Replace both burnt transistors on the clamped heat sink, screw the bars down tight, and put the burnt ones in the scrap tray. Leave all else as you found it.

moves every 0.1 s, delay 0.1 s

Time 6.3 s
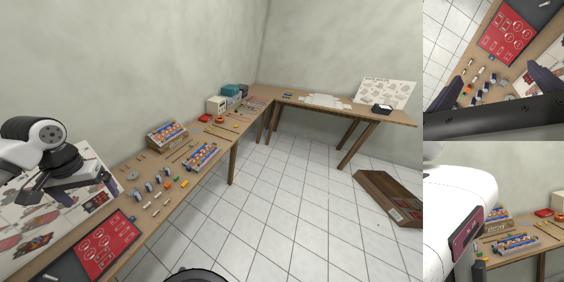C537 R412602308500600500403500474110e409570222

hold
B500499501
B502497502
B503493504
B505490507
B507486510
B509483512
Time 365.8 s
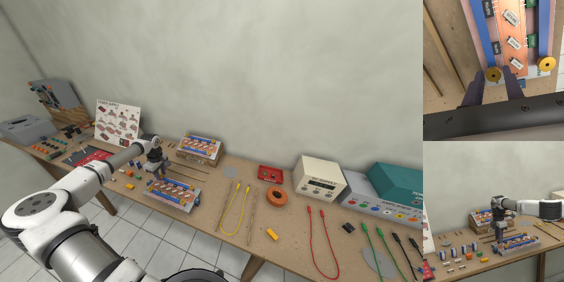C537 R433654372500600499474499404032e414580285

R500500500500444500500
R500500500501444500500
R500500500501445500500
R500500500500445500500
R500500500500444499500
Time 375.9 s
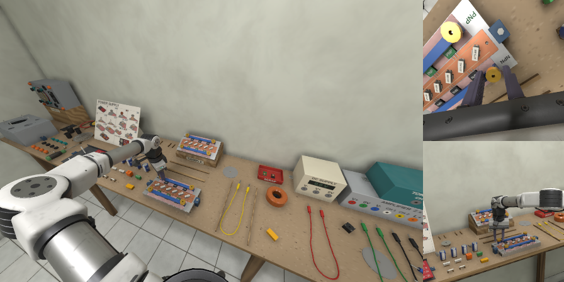C537 R433654372500600500434500575032e417569286

hold
hold
hold
R499500500500522500500
R499500500500544500500
R499500500500555500500
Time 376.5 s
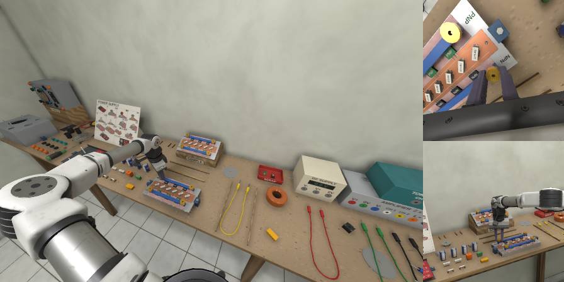C537 R433654372500600500441500581022e416569286

R499500500500556500500
R499500500500557500500
R499500500500557500500
R499500500500556500500
R499500501500556500500
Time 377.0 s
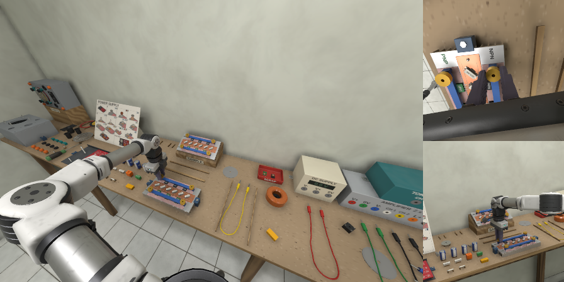C537 R433654371501600500535500594022e415573285

R499500501500556500500
R499500501500556500500
R499500501500556500500
R499500501501556500500
R499500501501556500500
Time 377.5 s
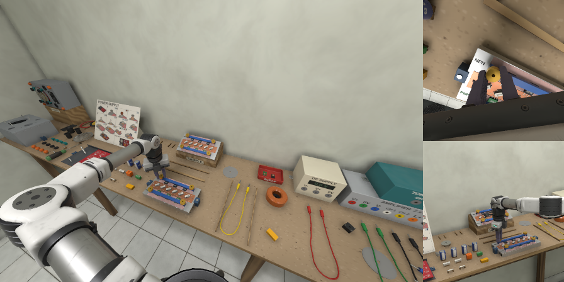C537 R433654371501600499597500523022e415576285

R500500501500556500500
R500500501500556500500
R500500501501556500500
R500500501501556500500
R500500501500557500500
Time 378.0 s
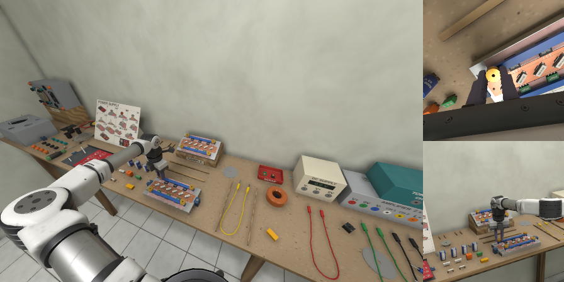C537 R433654371500600499573499432022e414578285

R500500501500557500500
R500500501500556500500
R500500500500556500500
R500500500500556500500
R500500500500556500500
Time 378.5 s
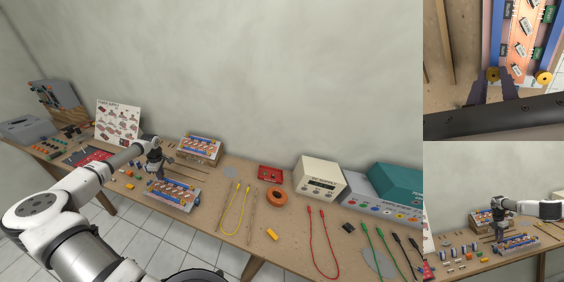C537 R432654371500600499483499401022e414580285

R500500500500556500500
R500500500500556500500
R500500500500553500500
R500500500500536500500
hold
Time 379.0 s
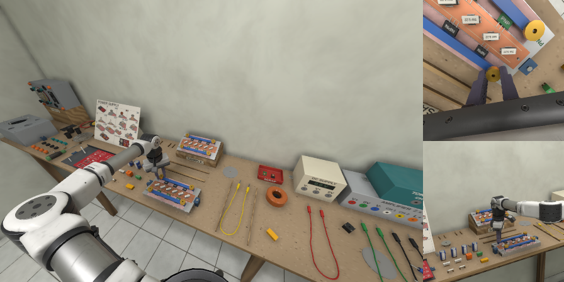C537 R433654372500600500410500457022e414582284

hold
hold
R500500500500502500512
hold
hold
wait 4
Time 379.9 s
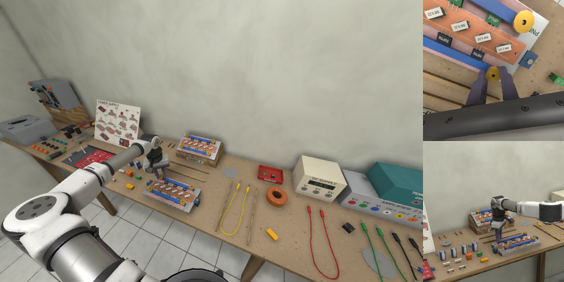C537 R433654372500600500405500469022e414582284

hold
hold
hold
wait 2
R499483497
R498467494500500500540
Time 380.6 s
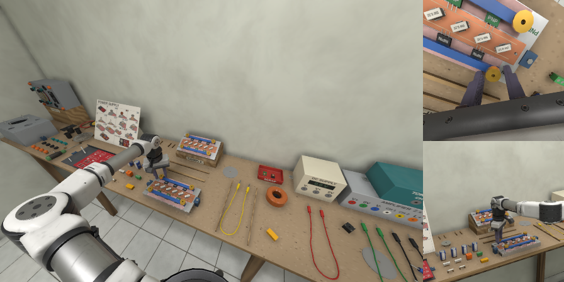C537 R433654372500600500405500470034e414582284

R495456486500500500540
R491457478500500500540
R488461470500500500540
R486466465500500500540
R484471460499500500540
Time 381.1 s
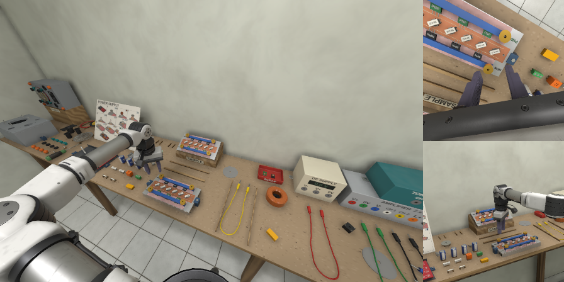C537 R429635363500600501405500470047e411571275

R483476458499500500540
R484481459500500500536
R486486464500500500500
R491492478
R496498492
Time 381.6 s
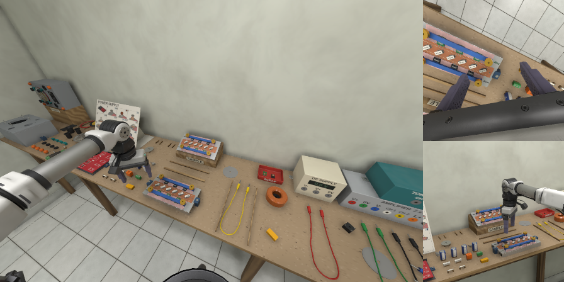C537 R421623343499600501405500470094e407565254

hold
hold
hold
hold
hold
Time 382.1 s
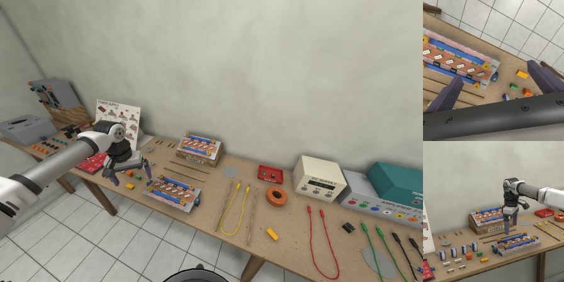C537 R420622341500600500405500470110e407565252

hold
hold
hold
hold
hold
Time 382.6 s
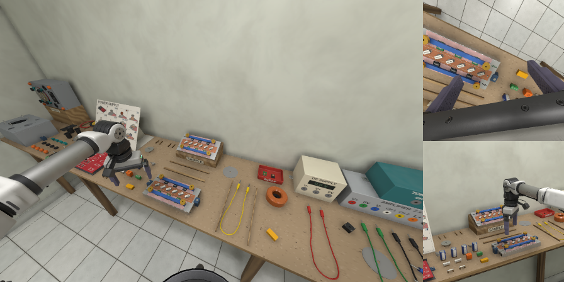C537 R420622341500600500405500470110e407565252

done
